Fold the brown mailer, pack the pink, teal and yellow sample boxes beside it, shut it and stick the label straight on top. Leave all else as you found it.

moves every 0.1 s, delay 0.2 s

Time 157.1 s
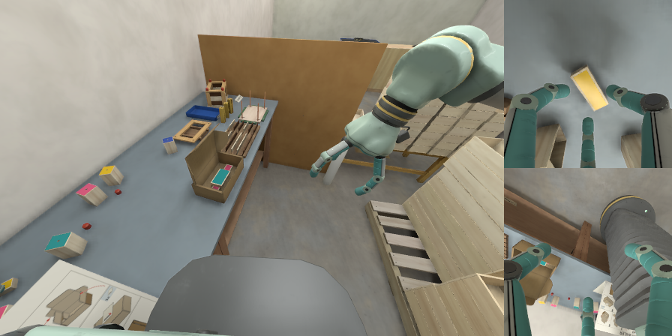C545 R552574322474597503473495404112t500436647i555532647m444533647e627532285 L310650273496600505440494580058t500537646i532482647m468481646e358567222 E503545

hold
hold
hold
hold
hold
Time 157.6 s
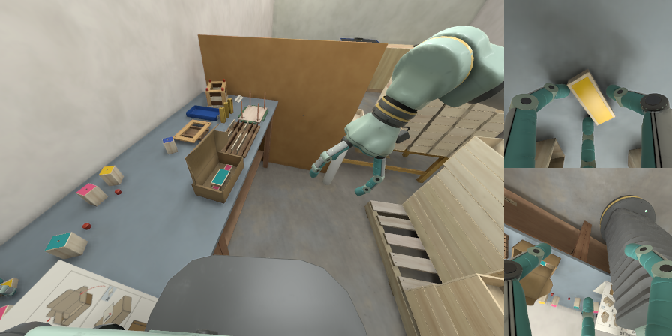C545 R552574322474597503473495404112t500436647i555532647m444533647e627532285 L310655273496600505440494580058t500537646i532482647m468482646e358569223 E503545

hold
Lt500496500i496502500m504502500
hold
Lt500496500i496502500
Lt500496500i496502500m504502500
Lt500496500i496502500m504502500
Lt500496500i496502500m504502500
Lt500499500i496502500m504502500
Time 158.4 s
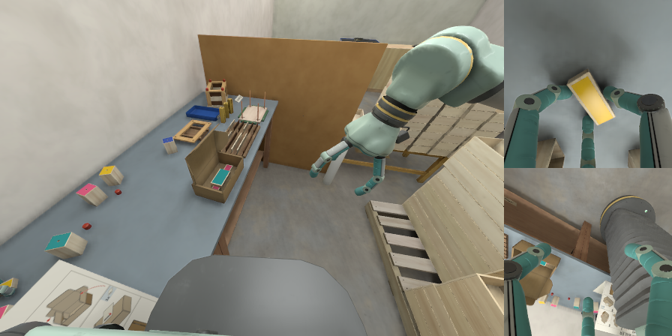C545 R552574322474597503473495404112t500436647i555532647m444533647e627532285 L310655273496600505440494580046t500531646i527484646m473484646e358569223 E503545

Lt500501500i496503500m504503500
Li496503500m504503500
Li496503500m504503500
Li495503500m504503500
Li495503500m504503500
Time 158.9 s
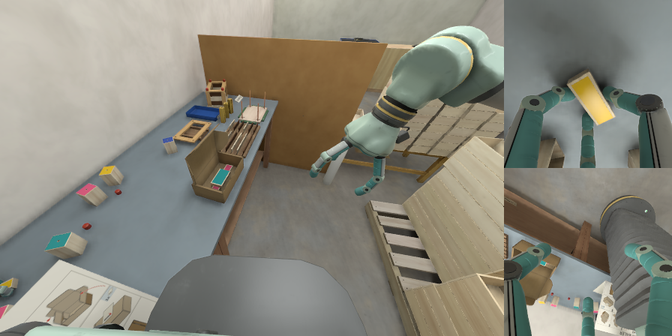C545 R552574322474597503473495404112t500436647i555532647m444533647e627532285 L310655273496600505440494580041t500532647i523487647m478487647e358569223 E503545

Li495503500m505503500
Lt500499500i495504500m505503500
Li494504499m503502499
Li494504499m500501499
Li494504499
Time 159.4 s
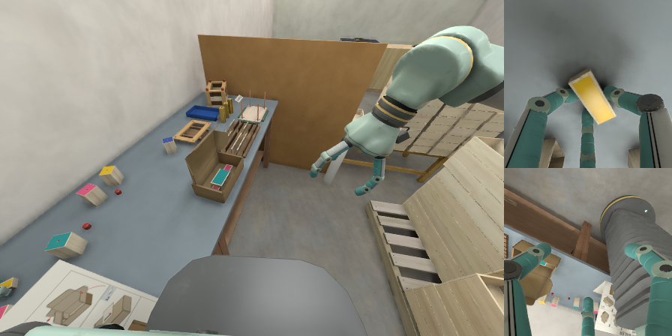C545 R552574322474597503473495404112t500436647i555532647m444533647e627532285 L310655273496600505440494580035t500534647i518489648m481488647e358569223 E503545

Li494504499
Li494505499
Li494505499
Li493505498
Li493506498
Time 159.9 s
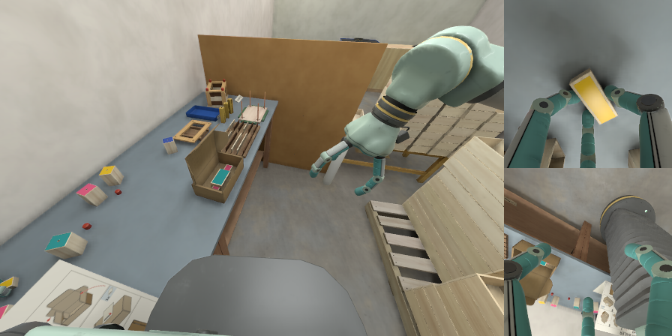C545 R552574322474597503473495404112t500436647i555532647m444533647e627532285 L310654273496600504440494580034t500535647i515490648m481489646e358569223 E503545

Li493506498
Lt500497499
Lt500497499i493506498
Lt500497499i493506498
Lt500497499i493507498
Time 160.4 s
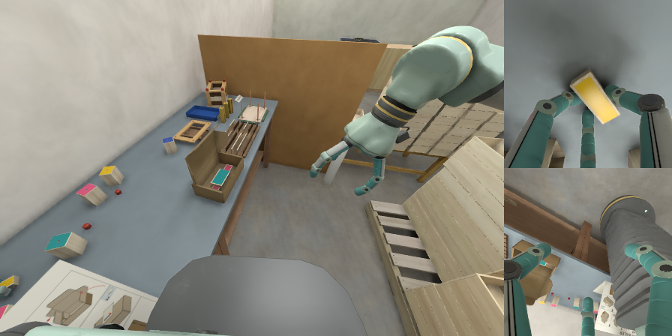C545 R552574322474597503473495404112t500436647i555532647m444533647e626532285 L310654273496600504440494580033t500536648i511491648m481489646e358569224 E503545

Lt500497499i493507498
Lt500495498i495506496m503502499
Lt500488497i488510492m510506496
Lt500482495i482513487m516509492
Lt500480494i481515486m516509491
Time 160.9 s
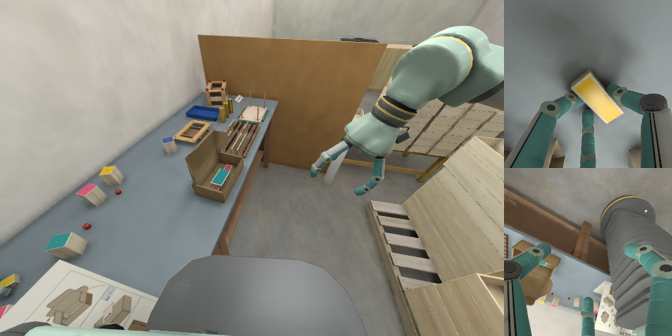C545 R552574322474597503473495404112t500436647i555532647m444533647e627532285 L310655273496600505440494580026t500536647i506491647m486492644e358569223 E503545

Li485516488
Li488515489m510506494
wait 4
L503498500i489516490
hold
hold
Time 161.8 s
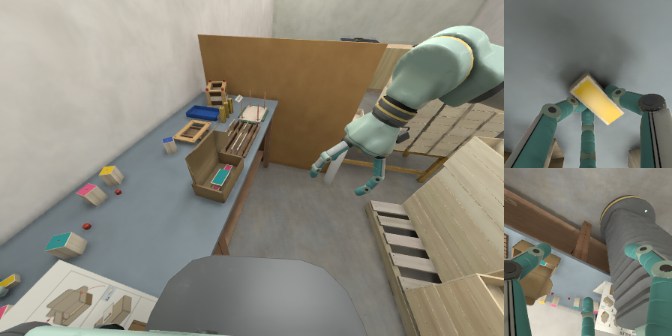C545 R552574322474597503473495404112t500436647i555532647m444533647e627532285 L310655273496600505440494580021t500535647i501492645m490494643e358569223 E503545

hold
L501474499
L501450499e500483487
L502429499e500476483
L505426500500499500500t500481494i490517490m510507494e500478486
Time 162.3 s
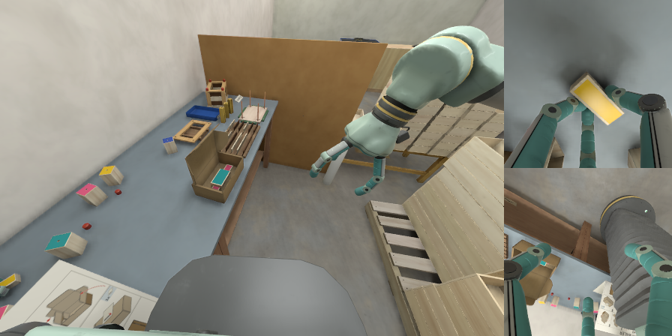C545 R553574322474597503473495404112t500436647i555532647m444533647e627532285 L311648273496600505440494580021t500535647i502492645m490494643e358566221 E503545

L519436509500497500500
L535451518500495500500
L551471528500494500500
L560485533500493500500e500500501
L565494535500492501500e498503509
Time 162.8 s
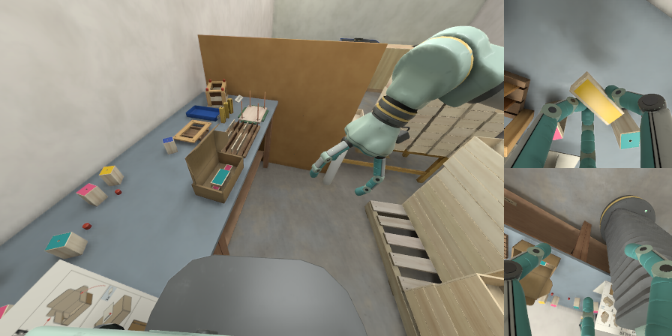C545 R552574322474597503473495404112t500436647i555532647m444533647e627532285 L320624278495600505436493577021t500535647i502492645m490494643e358559215 E503545

L566497535500492501500e497503514
L567498535501492501500e496503521
L567498535501492500500i491517491
L566498536501492500500
L566498536501492500500
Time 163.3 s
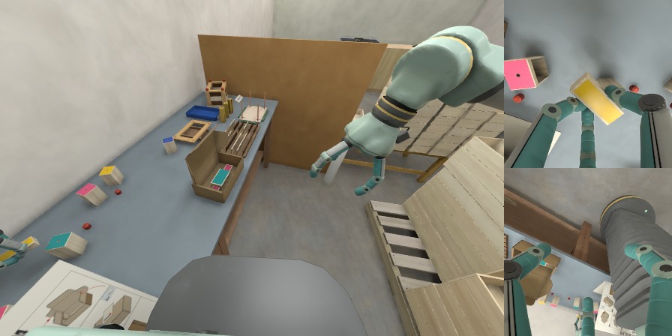C545 R552575322474597503473495404112t500436647i555532647m444533647e627533285 L347624294493600505428491569021t500535647i502492645m490494643e357560221 E503545

L566498536501492500500
L566498536501491500500i491518490m509508494
L566498536501491500500
L566498535500491500500
L567498533500492500500
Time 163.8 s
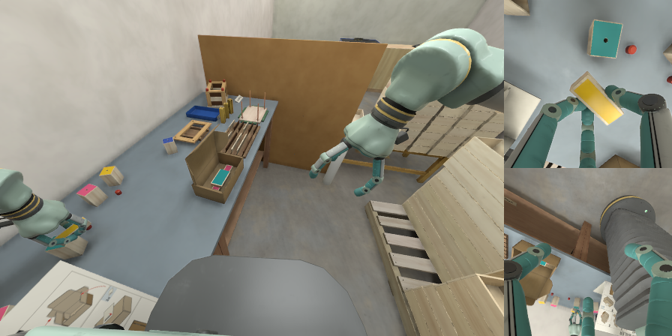C545 R552575322474597503473495404112t500436647i555532647m444533647e627533285 L375624310491600505420490560021t500535647i502492646m490494643e356556241 E503545

L568498531501492500500
L571498524501492500500
L573499517501492500500e524490567
L574499510501492500500e530491567
L574499506501491501500
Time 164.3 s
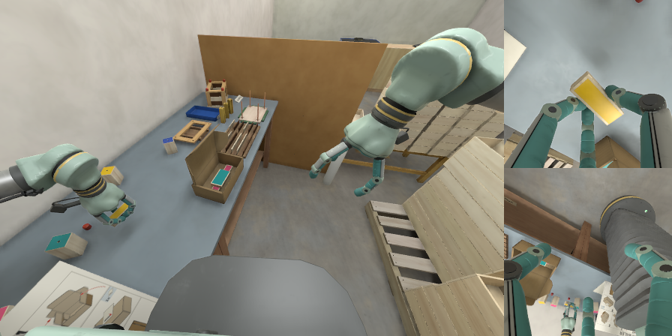C545 R552575322474597503473495404112t500436647i555532647m444533647e627533285 L401623321490599504415489551021t500535647i502492646m490494643e362551270 E503545

L574498504501491501500i492518491m509509493
L575499503501491500500
L575500504501492500500
L574500507501492500500
L569500518501493500500
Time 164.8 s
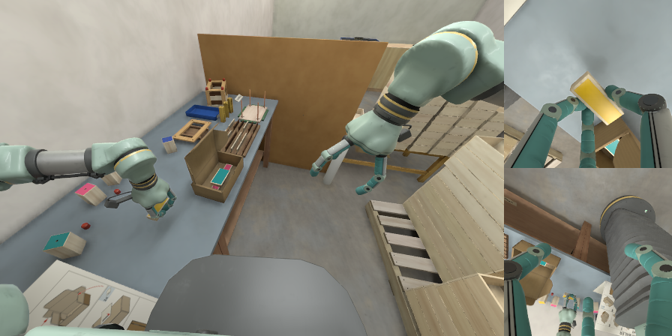C545 R552573321474597503473495404112t500436647i555532647m444533647e626532284 L436622325488599504409487539021t500535647i502492646m490494643e379548298 E503545

L561501532501495500500
L549501547
L538502558
L531502565
L528502567i493518491m508509493
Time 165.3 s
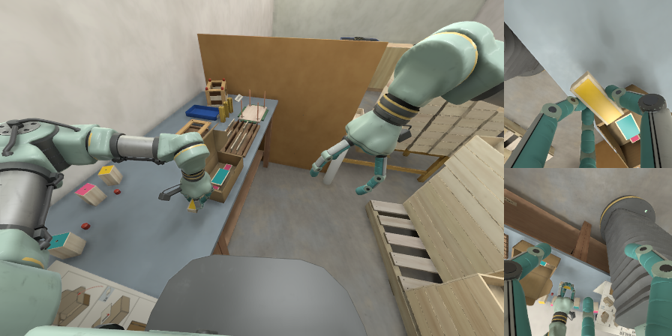C545 R552573321474597503473495404112t500436647i555532647m444533647e626532284 L460623339487599504406486532021t500535647i502492646m490494643e402550317 E503545

L525503568
L520506568
L509513568501500500500
L498522565
L487537552
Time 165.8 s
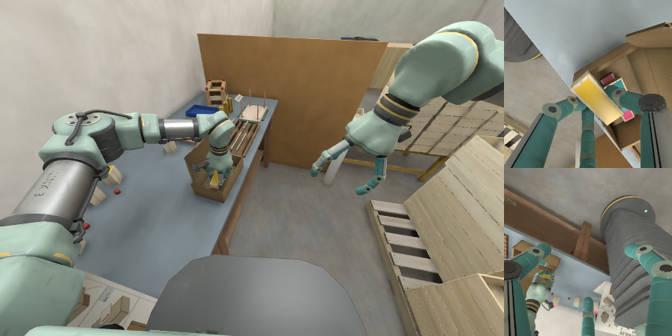C545 R552573321474597503473495404112t500436647i555532647m444533647e626532284 L471626369487599503406487532020t500535647i503492646m490494643e423553325 E503545

L482548536i494518492
L484545518501500500500
L489532507
L494516501
hold
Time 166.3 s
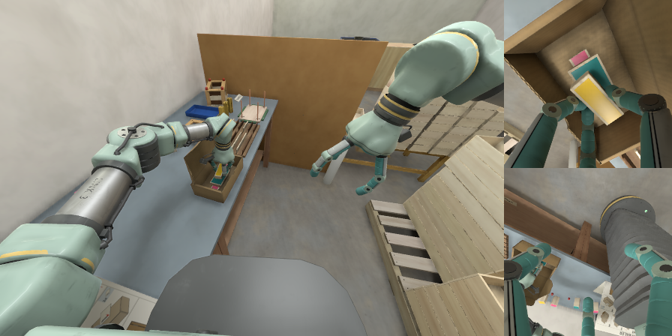C545 R552573321474597503473495404112t500436647i555532647m444533647e626532284 L466642384487599503406487532020t500536647i503493646m490494643e434565326 E503545

hold
hold
hold
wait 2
L498498498i495517493m507510494
L497498498
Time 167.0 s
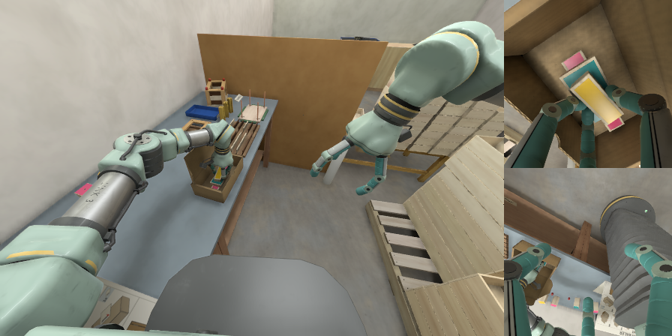C545 R552573321474597503473495404112t500436647i555532647m444533647e626532284 L466644384487599504406487532020t500536647i503493646m490494643e433566326 E503545

hold
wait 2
Lt500484495i494512494m506507495
Lt500494498i498505498m502503498
Lt500501500i501500500m499500500
Lt500502500i502499500m498499500
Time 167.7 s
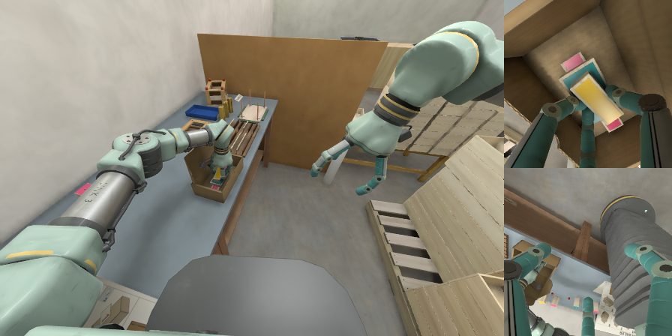C545 R552573321474597503473495404112t500436647i555532647m444533647e626532284 L465644384487599504406487532021t500536647i503492646m490494643e433566326 E503545

Lt500503500i503499500m497498500
Lt500503500i504498500m496498500
Lt500510499i518493500m484491502
Lt500507499i525490500m483490503
Lt500502500i522492501m485492503
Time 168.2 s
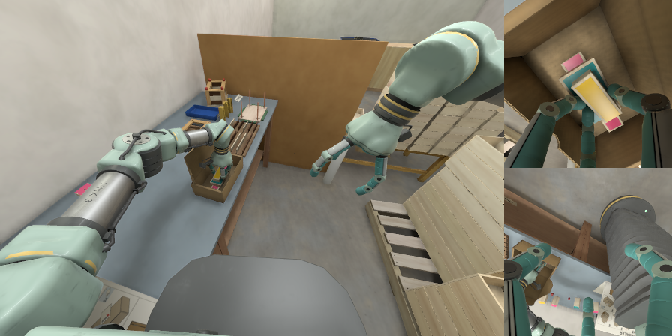C545 R552573321474597503473495404112t500436647i555532647m444533647e626532284 L465644384487599504406487532029t500540647i507490646m486492643e433566326 E503545

Lt500496500m492495502
Lt500494500
Lt500493500m498499501
Lt500494500
Li501500500
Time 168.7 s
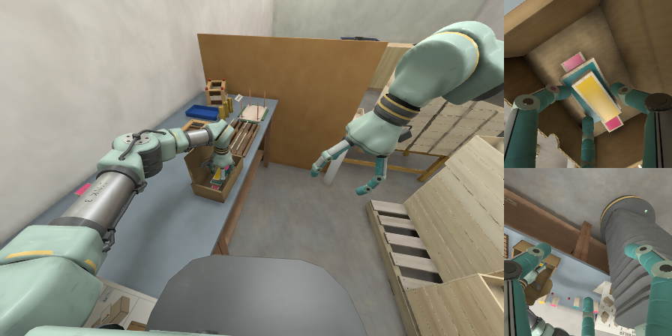C545 R552573321474597503473495404112t500436647i555532647m444533647e626532284 L465644384487599504406487532059t500542646i530482647m470482646e433566326 E503545

hold
hold
hold
L501480498
L503462495
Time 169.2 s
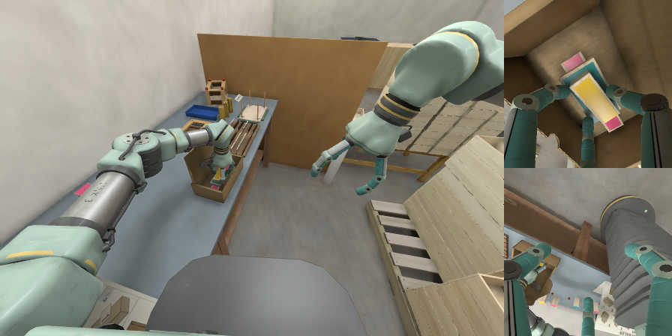C545 R552573321474597503473495404112t500436647i555532647m444533647e626532284 L465644384487599504406487532057t500537647i531482647m469482647e433566326 E503545

L506451486
L509455472
L512465459
L514471453
L511465457
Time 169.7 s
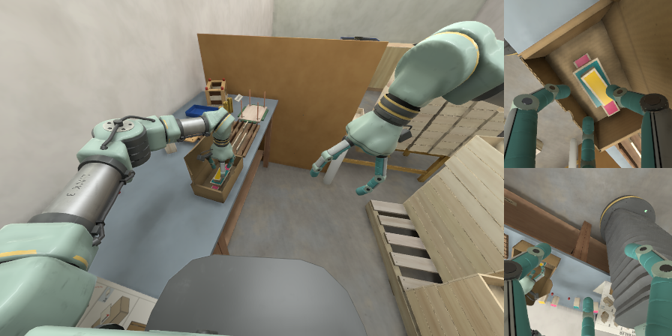C545 R552573321474597503473495404112t500436647i555532647m444533647e626532284 L469627375487599504406486532057t500537647i531482647m469482647e426555326 E503545

L508453464
L505443471
L505440473
L504439473
L504439473
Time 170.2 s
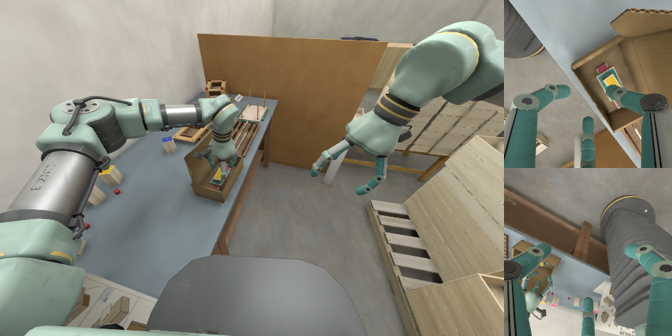C545 R552573321474597503473495404112t500436647i555532647m444533647e626532284 L472609362487599504406487532057t500537647i531482647m469482647e419542323 E503545

L504439473
L505439473
L505439473
L504443475
L503459482
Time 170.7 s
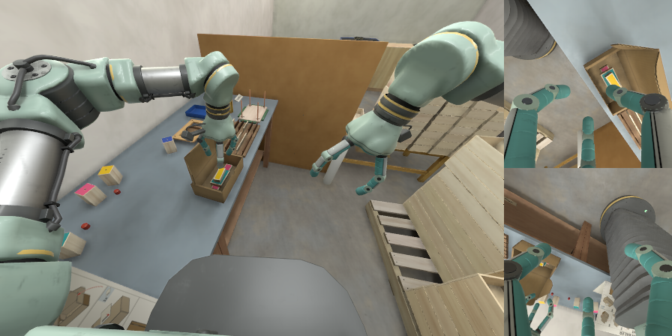C545 R552573321474597503473495404112t500436647i555532647m444533647e626532284 L475584351487599504406487532057t500537647i531482647m469482647e418525319 E503545

hold
hold
hold
hold
hold
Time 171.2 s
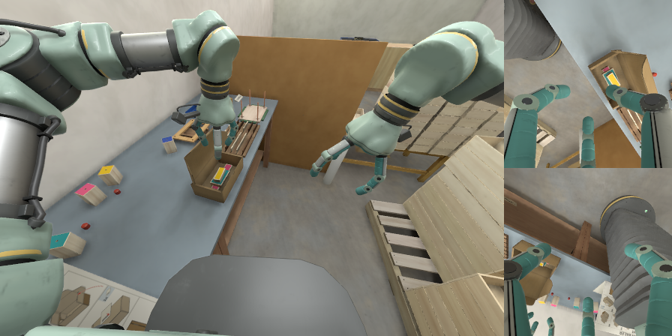C545 R552573321474597503473495404112t500436647i555532647m444533647e626532284 L476574347487599504406487532057t500537647i531482647m469482647e418518317 E503545

hold
B501499502
B503495508
L499499499 B507489517
B511482526
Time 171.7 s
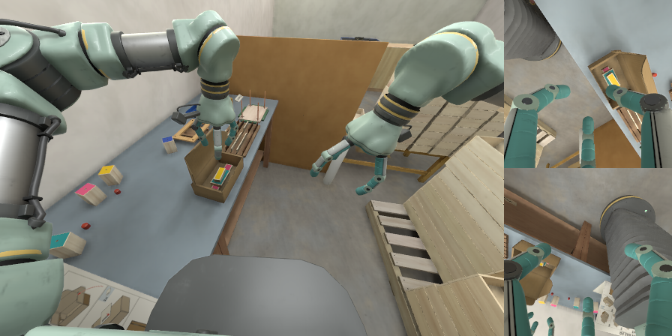C545 R552573321474597503473496404112t500436647i555532647m444533647e626532285 L476573347487599504406487532057t500537647i531482647m469482647e419518317 E503545

B515476535
B518471544
B521466552
B525462559
B528458565
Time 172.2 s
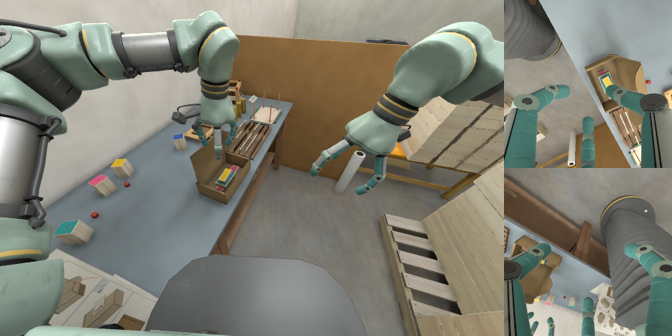C545 R552574322474597503473495404112t500436647i555532647m444533647e626532285 L476574347487599504406487532057t500537647i531482647m469482647e419519317 E503545

B531455571
B533451576
B535449580
B536447582
B537446584
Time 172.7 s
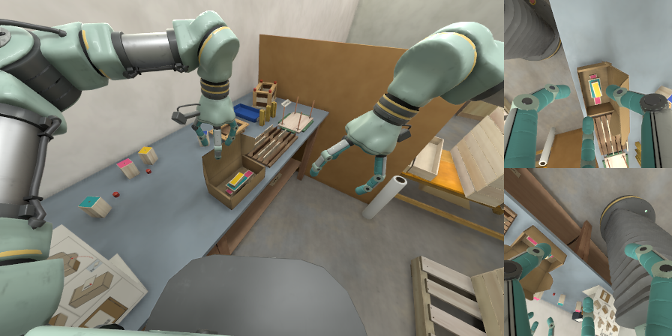C545 R552573322474597503473495404112t500436647i555532647m444533647e626532285 L476574347487599504406487532057t500537647i531482647m469482647e418519317 E503545

B537445586
B538446586
B537447584
B536448582
B534449579
